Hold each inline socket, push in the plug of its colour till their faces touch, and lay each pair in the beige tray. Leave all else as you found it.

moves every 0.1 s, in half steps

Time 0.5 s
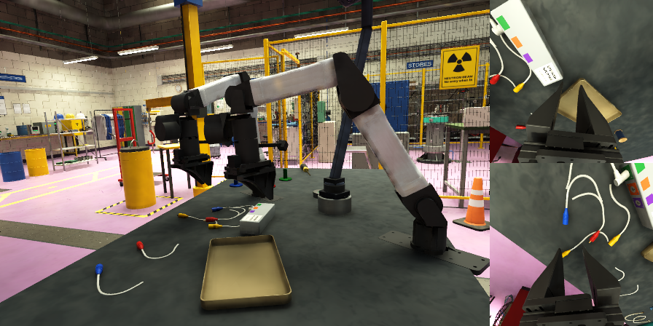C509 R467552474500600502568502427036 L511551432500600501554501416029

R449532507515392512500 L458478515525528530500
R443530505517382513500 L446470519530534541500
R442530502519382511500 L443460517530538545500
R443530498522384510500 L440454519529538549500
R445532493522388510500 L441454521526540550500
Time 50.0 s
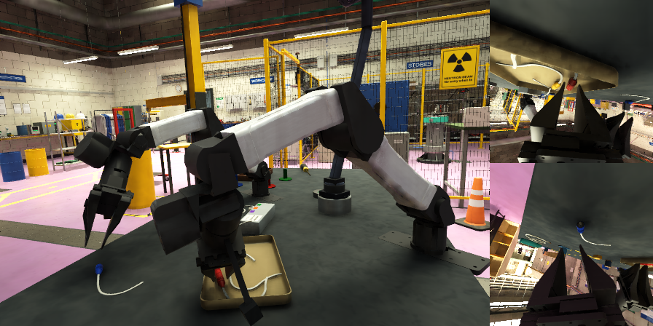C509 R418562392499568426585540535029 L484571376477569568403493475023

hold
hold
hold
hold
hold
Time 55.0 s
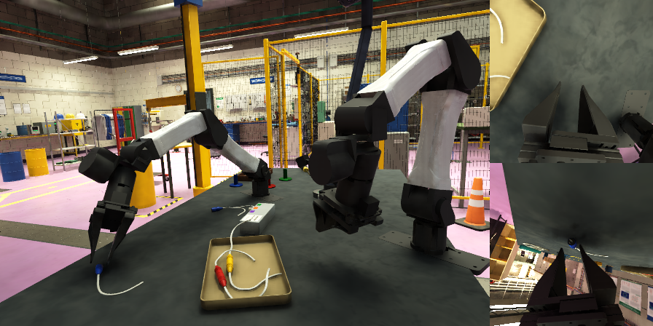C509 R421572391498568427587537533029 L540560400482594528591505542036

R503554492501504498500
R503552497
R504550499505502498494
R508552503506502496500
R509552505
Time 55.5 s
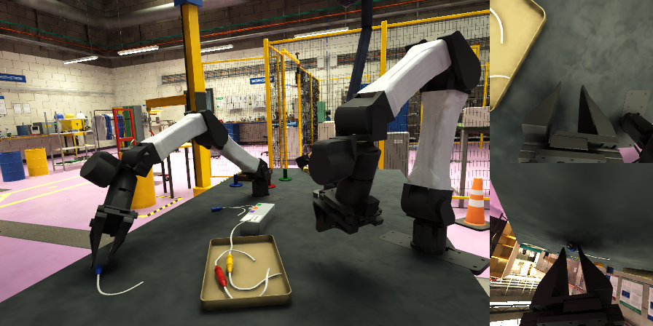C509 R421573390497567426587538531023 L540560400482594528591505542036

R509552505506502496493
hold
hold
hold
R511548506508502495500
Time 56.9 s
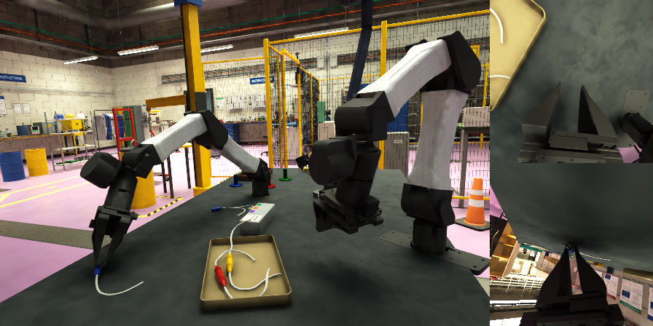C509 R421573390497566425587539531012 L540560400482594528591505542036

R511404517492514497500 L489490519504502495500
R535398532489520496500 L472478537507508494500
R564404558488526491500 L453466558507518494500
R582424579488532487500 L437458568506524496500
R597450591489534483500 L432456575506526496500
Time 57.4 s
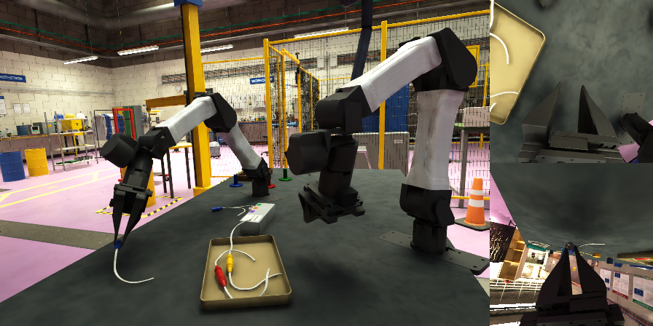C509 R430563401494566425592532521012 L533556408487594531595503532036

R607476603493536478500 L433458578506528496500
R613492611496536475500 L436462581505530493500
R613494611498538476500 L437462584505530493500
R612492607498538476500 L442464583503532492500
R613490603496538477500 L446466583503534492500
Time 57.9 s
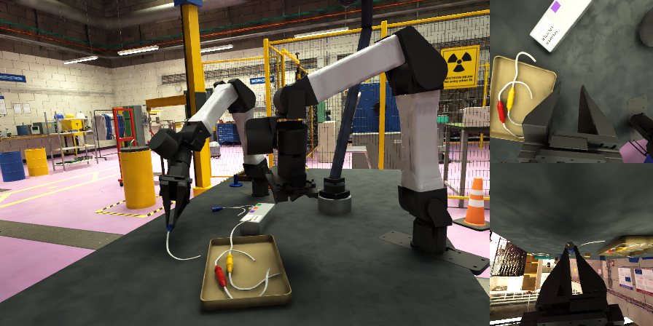C509 R453565425491571430599516504012 L519548422493594533599503511036

R616492602496540477500 L449466581503534492500
R617496600496540477500 L448468579503534492500
R612492584489532483500 L447470576502532494500
R599490566482524491500 L446474572501528496500
R580510550485516495500 L454480562501524498500
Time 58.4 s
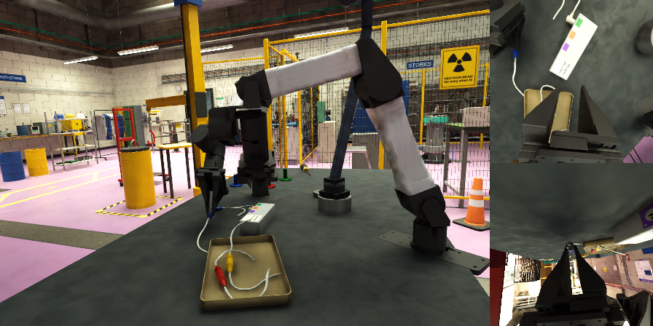C509 R475565444488570430599505488012 L505542436498594534600505493036

R558536540493510495500 L466488552501518498500
R536558535503508492500 L477494539501514496500
R523566530510506491500 L484500526501510496500
R514548520
R506530507505504498516 L498504512
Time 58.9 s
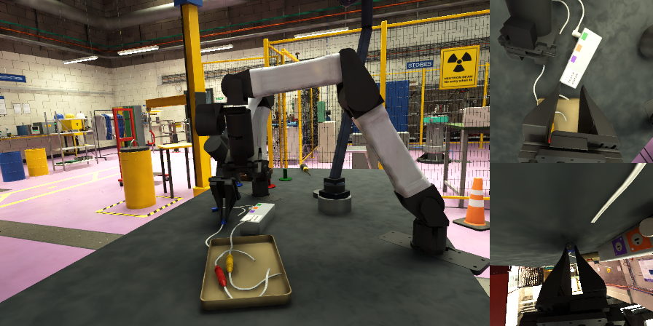C509 R482574450490572432599501486012 L499540441499594534599506487036

hold
R503516503503502499500
hold
L501506509
hold
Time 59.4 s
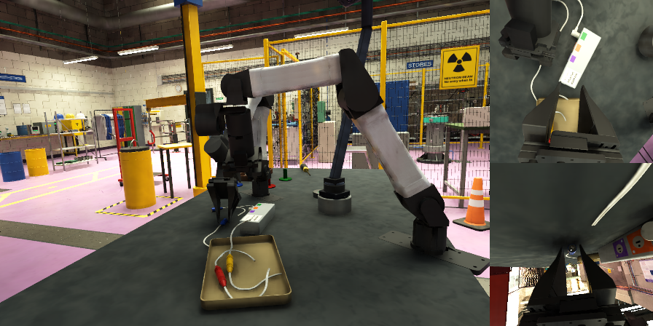C509 R482574450489573432599501485028 L500540441499594534599506487036

hold
hold
hold
hold
hold
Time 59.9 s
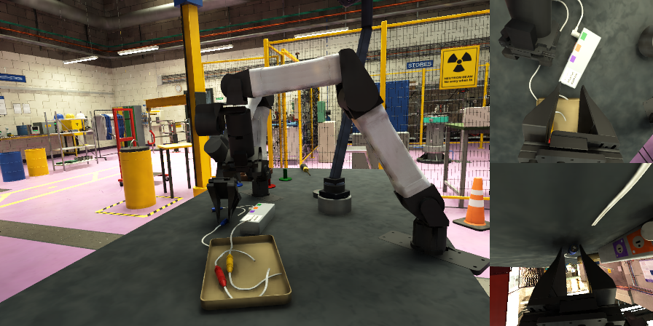C509 R482574450489573432599501485028 L500540441499594534599506487036

hold
hold
hold
hold
hold
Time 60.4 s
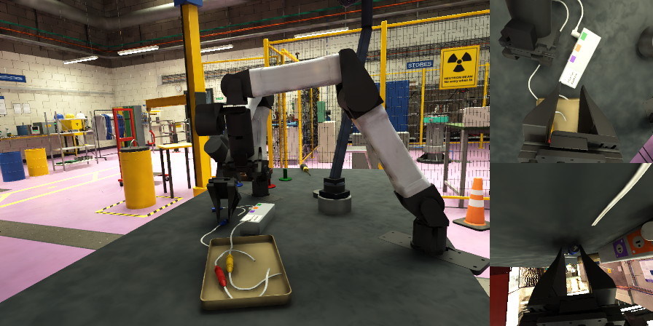C509 R482574450489573432599501485028 L500540441499594534599506487036

hold
hold
hold
hold
R505472510503506492500 L500504506501502498500
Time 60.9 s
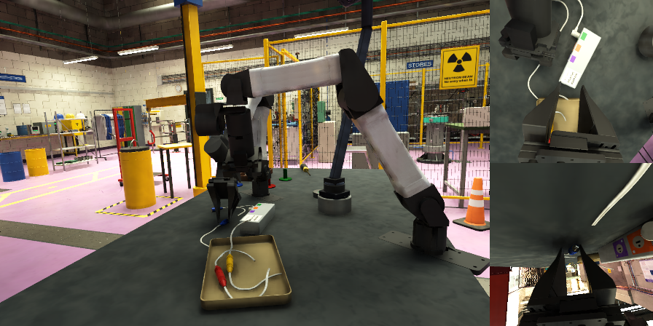C509 R482574450489573432599501485028 L500540441499594534599506487036

R507440522504514482500 L499502504500502500500
R502420548507536470500 L492502504501500503500
R490414567502560460500 L483504506501496504500
R482436589501580449500 L458524523499494508500
R487472606504592442500 L429550544498492510500
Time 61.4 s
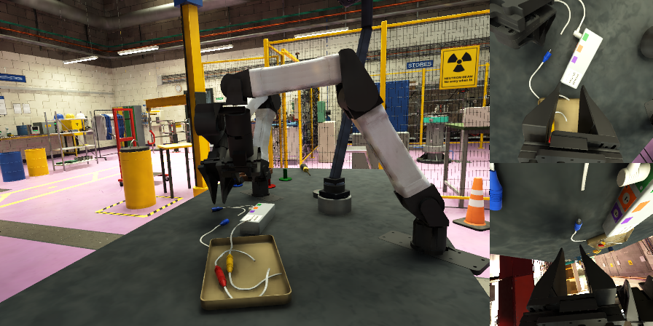C509 R477561458481573434591488460028 L498540442497594535599507488036

R494504609504594437500 L412584566498496506500
R498520599500594441500 L403612579499500504500
R496532592498592448500 L409624573498500499500
R496544588499584457500 L420618556496500499500
R495542571497568467500 L435592538
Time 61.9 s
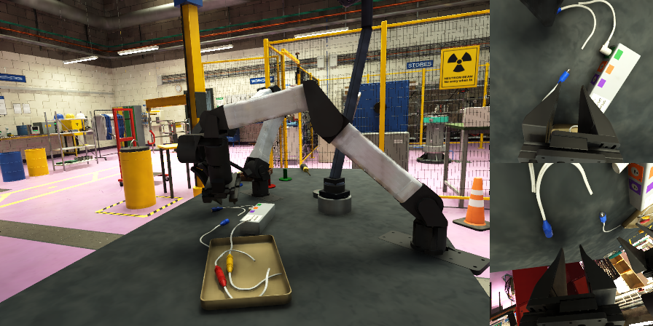C509 R472564475470579447551467421028 L484560454498594534599506487036

R492532552497552480500 L451564523497498501500
R493520531495534490500 L470536512
L482520508
hold
R495504502498508499500
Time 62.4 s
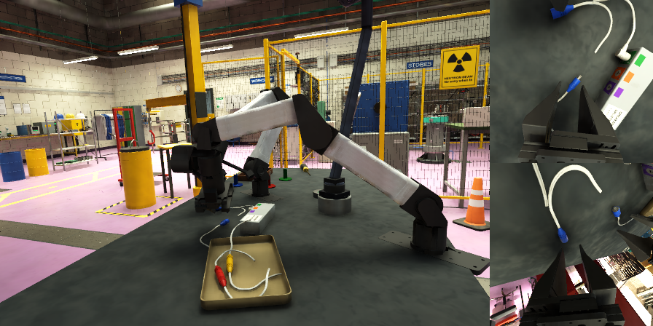C509 R471567480467581452535463414028 L480564455497594534599507487036

R495502502
hold
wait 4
L508520496489514500500
L522528487478528501500
L532530477466548505500
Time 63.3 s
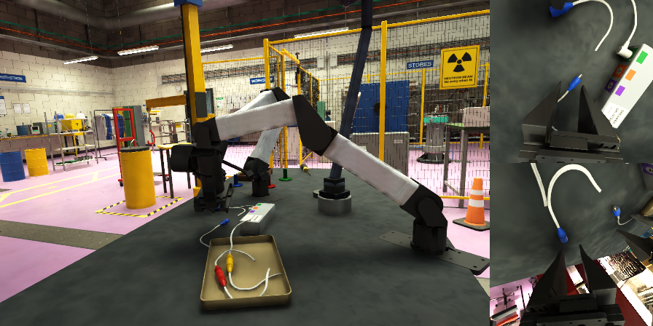C509 R471567480467581452534463414028 L480564454497595531598508483036

L539532469455562507500
L537532469452570510500
L534530470452570510500
L534528478459558508500
L528524489468546505500
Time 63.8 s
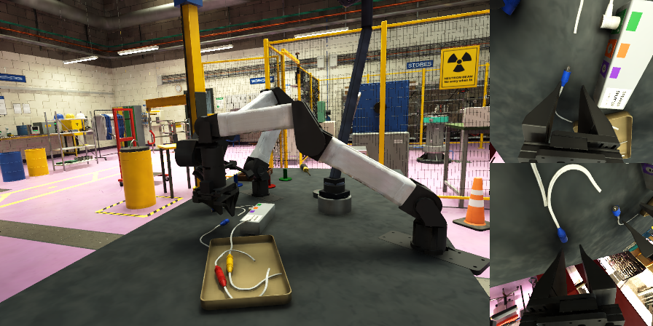C509 R471567480467581452534463414028 L484566452497600509586508449036

hold
L515518495
hold
hold
hold
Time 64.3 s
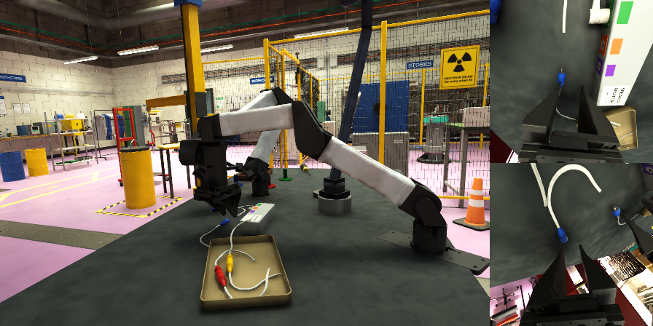C509 R471567480467581452534463414028 L486567452495600504581506441036

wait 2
R494512500497506509500 L504518499498500495500
R492520497492508516500 L499524502498498495500
R493530495491510520500 L491530507
R495532496491510520500 L482538515
R492526493 L479542518499498497500
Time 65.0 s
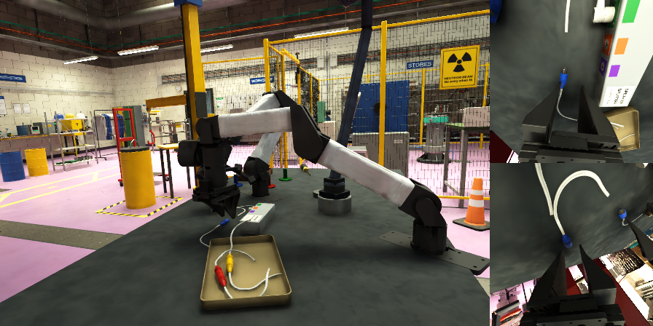C509 R472571481462578451534462414028 L483568452494600504581507442036

R490518492493506514500 L486546516
R491516495497506509500 L493546512498498495500
R495518496498504506500 L491536512500498500500
R498520499 L500512506500498500500
R502522501500502500500 L497480508504498508500
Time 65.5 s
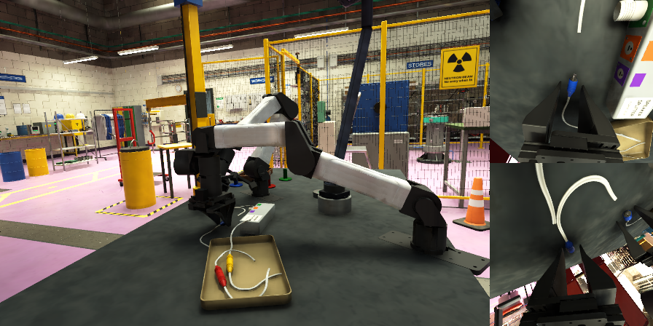C509 R472573480457575450534462414028 L481574454495600504581507442036

R502524501 L499476508
R504526501 L499478508
R502526501
R502526501500502500494 L499480508502500505500
R502526501
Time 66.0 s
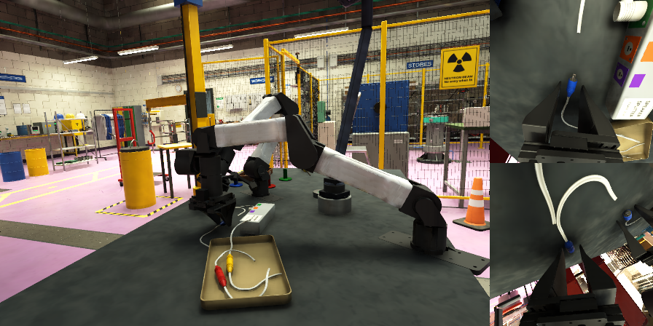C509 R472574480457575450534462414023 L481573454494600504582508443036

R505528504
R505526504503502499494
hold
hold
hold
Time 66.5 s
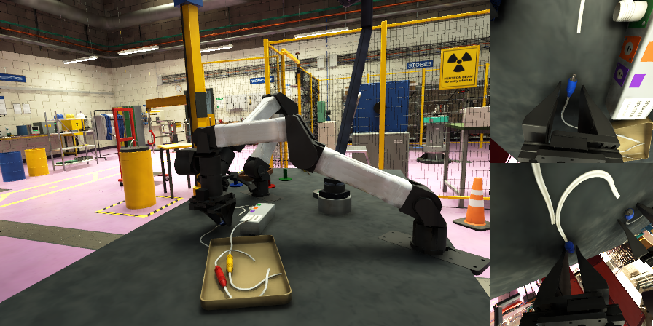C509 R471574480456574449535462414016 L481573454494600504582508443036

R512524507504500495484 L499480508502500505464
hold
R514526509
hold
hold
hold
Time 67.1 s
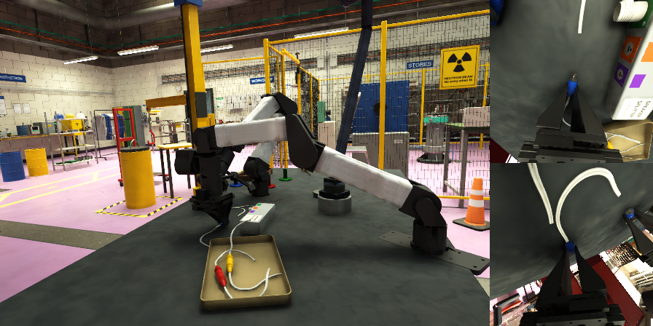C509 R470574479455573448535461415013 L481573454493600504582508443013

R520526514508502490500 L501472498
R520516514509502493500 L506462489504500506500
R505478510508502503500 L524436486512498502500
R491434497506500519500 L538408482522490499500
R496400454500484540500 L524382470536470494500
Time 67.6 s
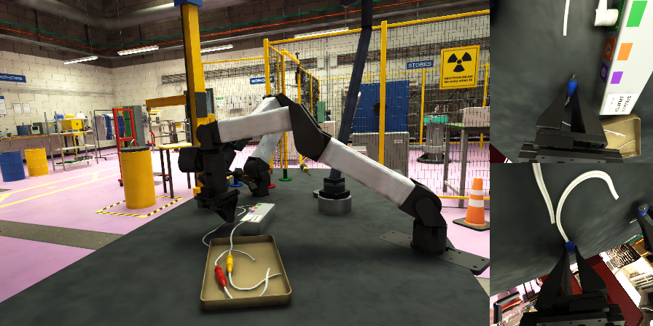C509 R471571479454573449537464414013 L486569451497600507583506444013

R509378401493460561500 L499376451548448490500
R552394368492440563500 L459402432549436488500
R585424365496432552500 L436440419545436487500
R586442382498440540500 L436470432536448488500
R563444404496456528500 L446486457526464493500
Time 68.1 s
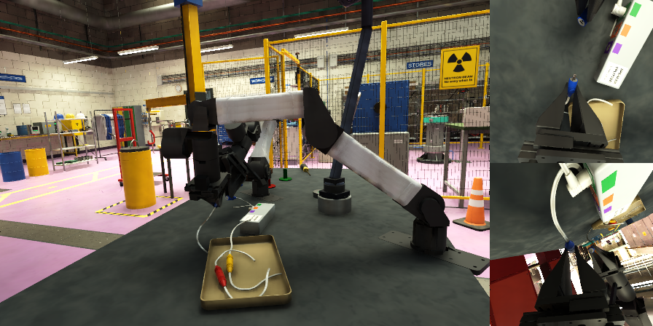C509 R486558457462558428576476440013 L477553437490595529596517477013

R528450434494476521500 L473508482517478489500
R504458459 L494514500
hold
R489476483493500508500
hold
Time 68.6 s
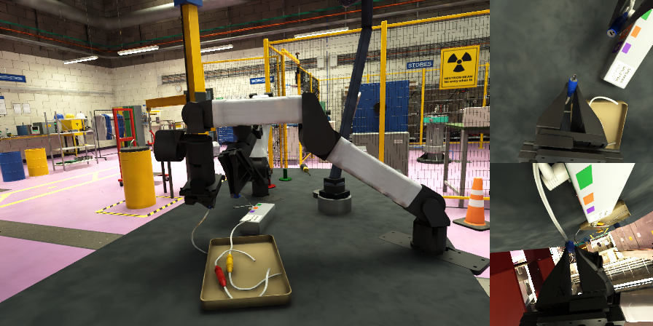C509 R489555453464556425582480446013 L475554435491594533597515483013

R493476485
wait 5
R499474508505496510500 L498500499498502506500
R505468532516492514500 L498492495492506516500
R511446553524490522500 L497480486485510531500
R509426567528488529500 L495452479476512549500
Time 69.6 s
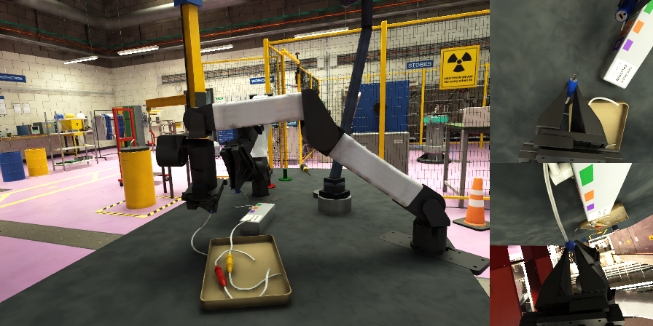C509 R490550455464557426584487448013 L477558434492595530597513482013

R504414576530490534500 L493412474468514569500
R498410582531492539500 L497380473460514586500
R494400574527494542500 L513362475457512593500
R496390563522494544500 L530354477457508595500
R506384536517490547500 L544352480461502596500
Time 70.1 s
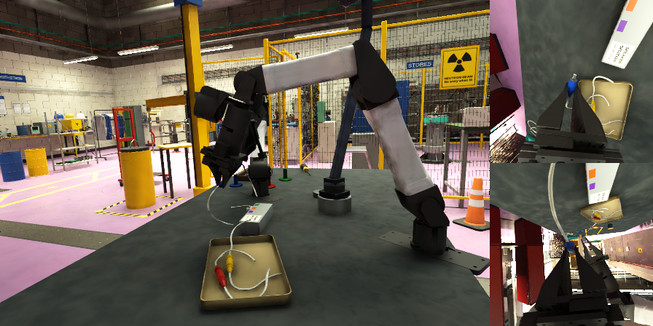C509 R493530464458555428589508455013 L486539430456589511583546468013

R516386510515486546500 L551352482464496598500
R528394481513482547500 L552352487470488600500
R539400459509480546500 L548348492477482602500
R547414441509478544500 L546342496489472605500
R551424431506480541500 L546340496502466605500
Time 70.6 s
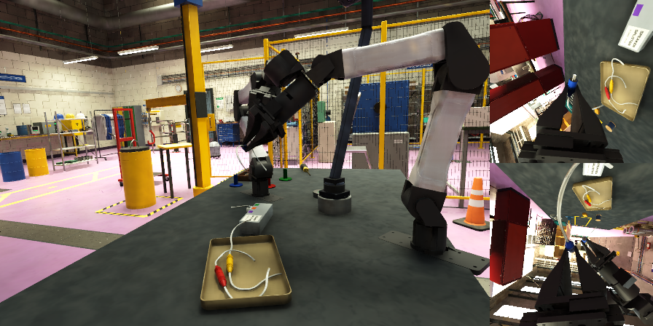C509 R503511457459547422591530470013 L501515431415553497550577461013

R553436424504482536500 L556360504512468594500
R553442424498484529500 L565384513522476580500
R546450434494488521500 L565424521521486559500
R534460447495492515500 L555456524517494540500
R521468465 L534474517514496526500
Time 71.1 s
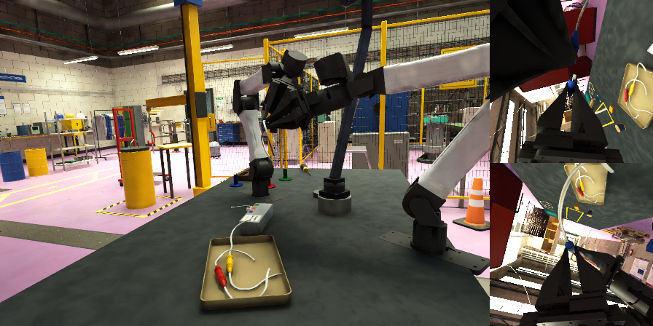C509 R513505445461544419588543481013 L514501437402518495519593469013

hold
hold
hold
hold
hold
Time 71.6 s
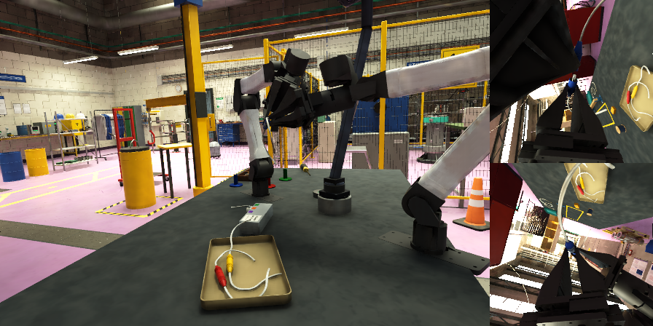C509 R513505444460543419587544481013 L515499437401514494515595471013

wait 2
R504488484496496505500 L504494495501494503500
R506494477499494508500 L505494491501492504500
L505492491501490504500
R506496479
hold
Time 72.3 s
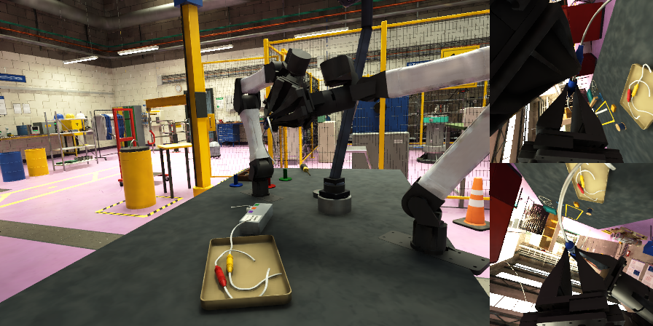C509 R514505442460542419586547482013 L515499437401513491515594471013

hold
R503494491 L503494497501498503500
hold
R504496495497500497500 L504496506504504501500
R503500499496502494500 L505496510506506500500
R504500499496502492500
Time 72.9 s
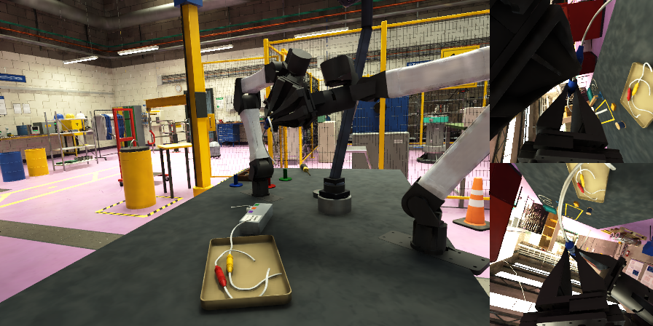C509 R514504442460542418586547482013 L515499437401513491515595471013

R504498499 L506498513506508500500
R507490492492502493500 L508506520503512497500
R513482481486498491500 L510512531501516496500
R529470468478494479500 L513506547505524498500
R540460459470490472500 L517500559506530500500
R533460461472494477500 L517514559504530495500
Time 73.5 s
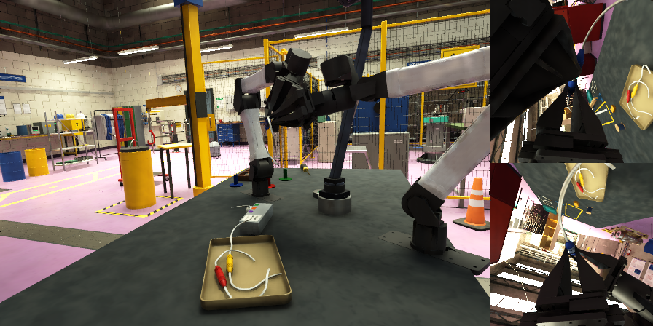C509 R514504442461542418587545481013 L515499438401513493514595472013

R519460466475498487500 L517532557498528489500
R501460473479502499500 L518552551492526482500
R493462478483504505500 L517564547489524479500
R503462474481502499500 L518552549492526482500
R515460469476498489500 L517536553496526488500
R521460467475498487500 L516532555
L516532555497528490500
hold
R518460468475498487500 L516532555
hold
R519458466473498486500 L517534557496528488500
R521446459468498484500 L525544571495536485500
R525432449459498479500 L532556588494544483500
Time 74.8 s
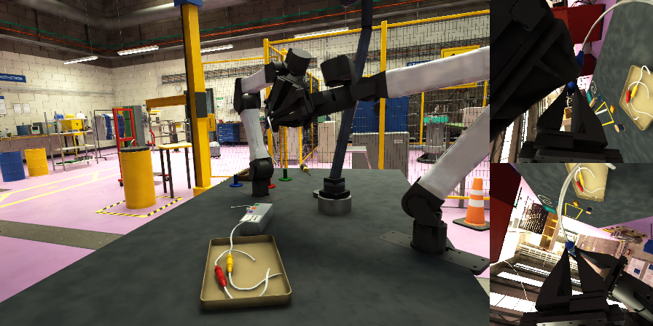C509 R514504441461542418587545481013 L515499438401513494515595472013

R530416441451498476500 L539568604491552478500
R534402431443498471500 L547580617488562474500
R540382421432498465500 L556590633489570471500
R546364410421496459500 L567598648488580468500
R553344402413494453500 L579604663489590466500
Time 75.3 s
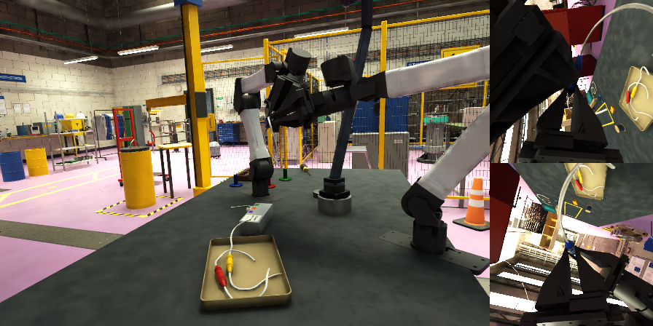C509 R514504441461541418588543480013 L515500440401514496515595471013

R554332398405494450500 L588614673487596461500
R545332399407498457500 L591632672482596457500
R535334404409504463500 L593650666475596451500
R534334406409504463500 L592650661
R538332407409502458500 L590646661477594453500
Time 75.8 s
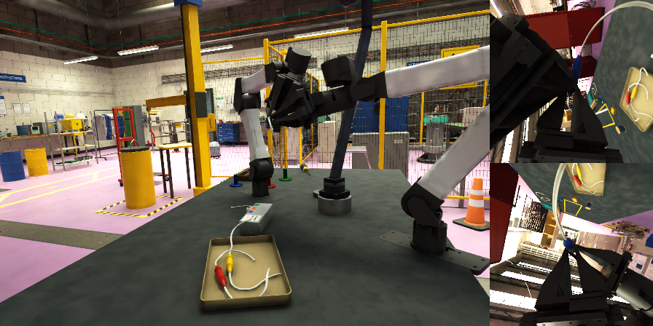C509 R515503440461539417588541478013 L516500442401514498514595471013

R540332408
R540332408409500458500 L590644661
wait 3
R546328408408496460500 L596638669483598453500
R548328409410492461500 L598628674487600455500
R545342417419492466500 L588616660490592458500
R540362425428492469500 L578602641490580462500
R535382434439494474500 L565590624492570469500
R529402445448494479500 L553576605493558474500
R523422453459496483500 L541564587493548478500
R517440464469496486500 L530550570495538483500
R511456476477498492500 L519542552496526488500
R506472489489498496500 L513532535497516490500
R499488504497498501500 L506520513498506495500
R492504516507500505500 L501508492500494500500
R485520531518500509500 L496496471501484503500
R479534541525502513500 L489484454502474507500
R478536543527502514500 L490482452502474507500
R478536543
hold
L492480459
hold
hold
R486520527514502507511 L496486475502486505500
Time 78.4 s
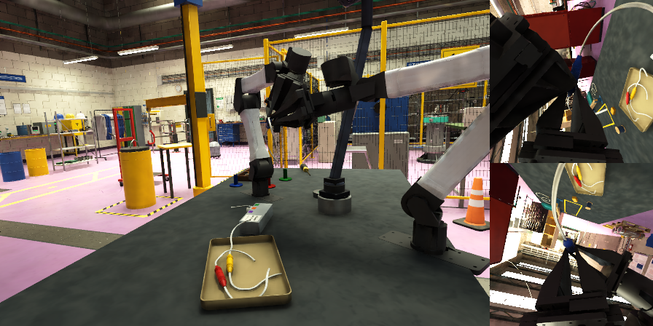C509 R515503440461539417588543479013 L516499439401514494515595471013

R493508512506500502500 L500490489503494503500
R500496500498500499500 L503494499503502503500
R503488492492500497500 L504496506502506501500
R503488491 L504498508
R503488491492500497500 L504500506501506498500
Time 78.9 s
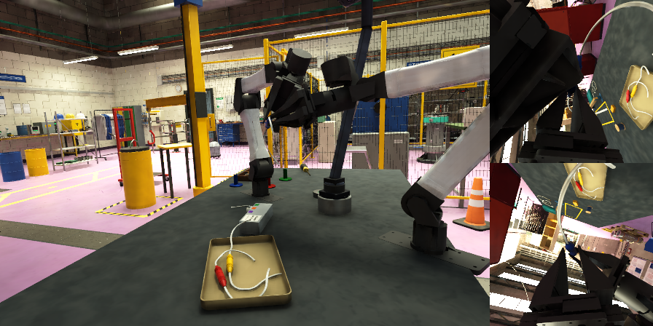C509 R514504441461541418587544481024 L516499438401513492515595472013

L510514514496512494500
R502490494 L515536518488518485500
R498494499496502499500 L510572502477520468500
R495496509500504500500 L501606473468518452500
R494490523499508502500 L492632433462508435500
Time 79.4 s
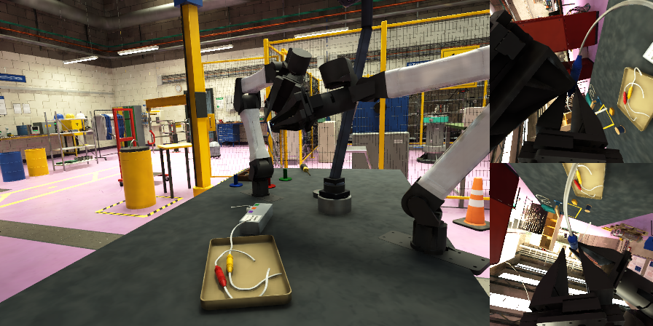C509 R515504441462541417588543481024 L516504439402520498520592467013

R492480540499508502512 L491648407462500422500
R496470552 L493640402473496416500
R498456557497504501500 L497628403485492414500
R496446558 L501618411496490411500
R492444557494506500500 L504614419505488410500
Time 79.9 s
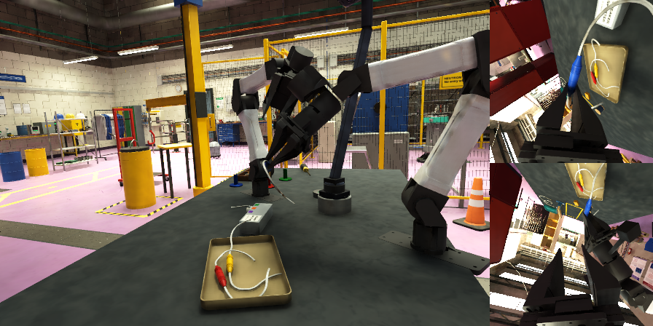C509 R516501447461541418587544480036 L510527419421560484560568459013

R491452554494506498500 L509610429515484412500
R492462550494506498500 L511608434523482413500
R496482545496502499500 L510602438533476416500
R498500540499500502500 L507598439540468419500
R497508531501500503500 L500592436541462428500
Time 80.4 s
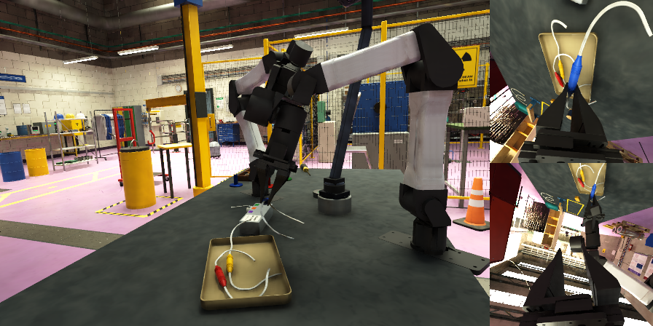C509 R516495454462539416588542480036 L507547403461591485591535477013

L492584433540460436500
L487572436533464450500
L485556443526470463500
L492534463519480477500
hold
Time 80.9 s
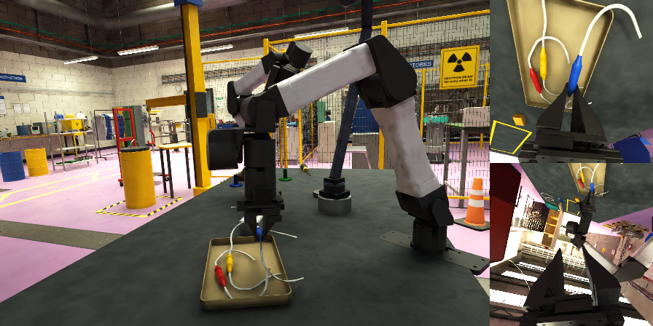C509 R516495455462539416588543480036 L504561389492600497600509501013

hold
hold
hold
L495498502
hold
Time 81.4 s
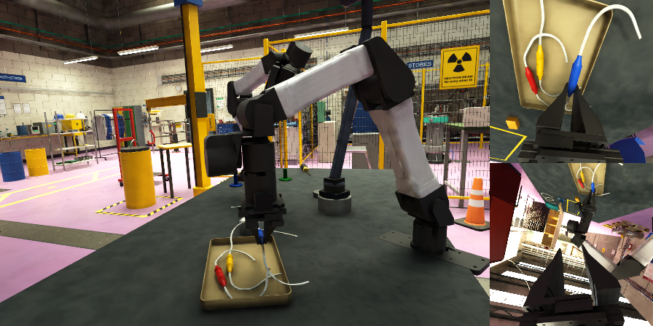C509 R516495455462539416588543480036 L505562389494600499600506503013

hold
L487528500500500500500
L482556498497500501500
L477576498496502501500
L482588498
L492580499498502495500
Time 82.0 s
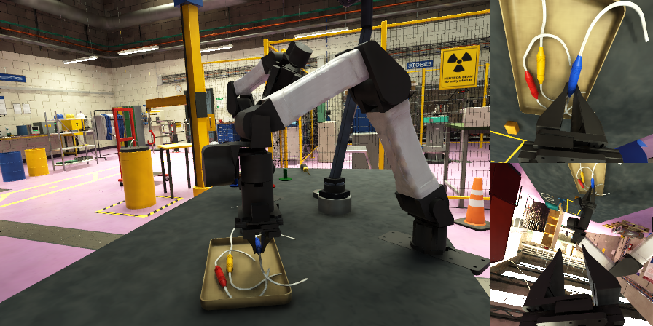C509 R516495455462539416588543480036 L503568389494600499600506502013

L496562499
L497540501499502497500
L499526502499502497510
hold
hold
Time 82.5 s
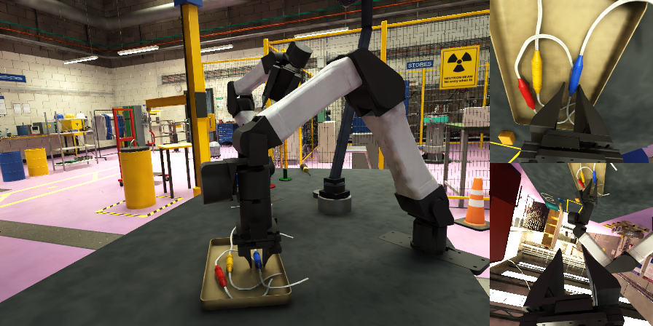C509 R516495455462539416588543480036 L502573389494600498600506502023

hold
L504518501
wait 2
L511470498499502496500
L522424493
L535376487500504494500
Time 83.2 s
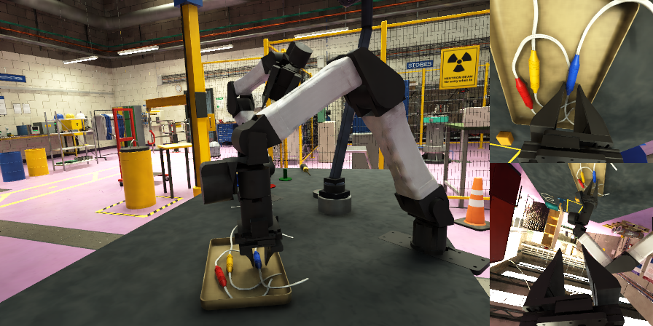C509 R516495455462539416588543480036 L503571388497600499600503502023

L541338481500504500500
L541332476498502506500
L539354474497500509500
L536404483
hold
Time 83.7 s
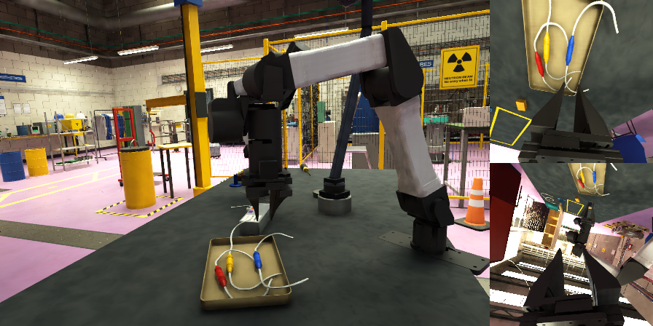C509 R516495455462539416588543480036 L507547385491600497600509502023

hold
hold
hold
hold
hold
